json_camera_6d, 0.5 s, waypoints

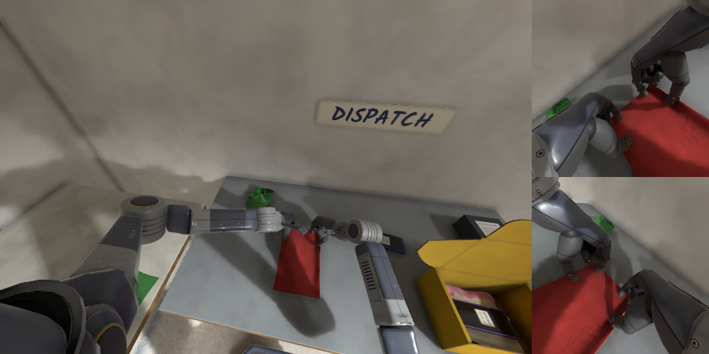R 188 230 733, -22 75 63, -17 -66 73, 22, tips 15 21 124, 15 72 126, 7 44 74, -10 40 66, -22 39 60. L 94 220 746, 17 78 60, -43 60 -67, 21, tips 15 -22 124, 15 -72 125, 6 -44 74, -10 -41 66, -22 -39 59. Base. Head 10 42. Camera 685, 0 -74 -67
{"right": {"position": [0.188, 0.230, 0.733], "rotation": [-0.960, -0.060, -0.274, -0.167, -0.662, 0.731], "gripper": 0.022, "thumb": [0.015, 0.021, 0.124], "index": [0.015, 0.072, 0.126], "middle": [0.007, 0.044, 0.074], "ring": [-0.010, 0.040, 0.066], "little": [-0.022, 0.039, 0.060]}, "left": {"position": [0.094, 0.220, 0.746], "rotation": [0.887, 0.147, -0.437, -0.431, 0.604, -0.671], "gripper": 0.021, "thumb": [0.015, -0.022, 0.124], "index": [0.015, -0.072, 0.125], "middle": [0.006, -0.044, 0.074], "ring": [-0.010, -0.041, 0.066], "little": [-0.022, -0.039, 0.059]}, "base": [0.000, 0.000, 0.000], "head": [0.175, 0.735]}

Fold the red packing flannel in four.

{"right": {"position": [0.188, 0.236, 0.739], "rotation": [-0.960, -0.059, -0.273, -0.167, -0.663, 0.729], "gripper": 0.021, "thumb": [0.015, 0.023, 0.124], "index": [0.015, 0.070, 0.125], "middle": [0.007, 0.043, 0.074], "ring": [-0.010, 0.040, 0.066], "little": [-0.021, 0.039, 0.060]}, "left": {"position": [0.094, 0.225, 0.751], "rotation": [0.887, 0.147, -0.437, -0.430, 0.605, -0.670], "gripper": 0.014, "thumb": [0.016, -0.029, 0.123], "index": [0.015, -0.066, 0.124], "middle": [0.006, -0.044, 0.072], "ring": [-0.010, -0.041, 0.064], "little": [-0.021, -0.039, 0.057]}, "base": [0.000, 0.000, 0.000], "head": [0.175, 0.735]}
